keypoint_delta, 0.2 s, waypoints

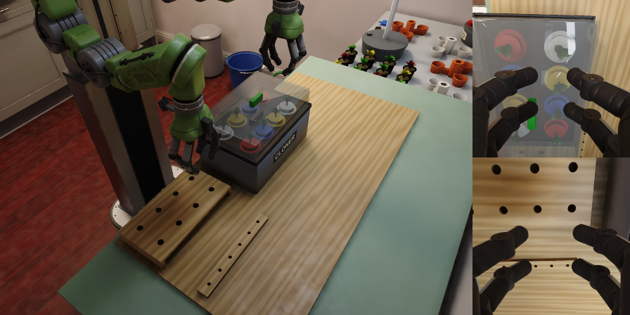R -109 575 572, 0 100 0, 58 0 81, 40, tips 18 -28 147, 18 28 146, -18 28 146, -18 -28 146. L 105 499 841, 1 100 0, 81 -1 -58, 25, tips 19 21 147, 18 -20 146, -18 -21 147, -18 21 147. Base. Camera 774, -2 71 71, 100 3 0

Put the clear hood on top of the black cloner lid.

done
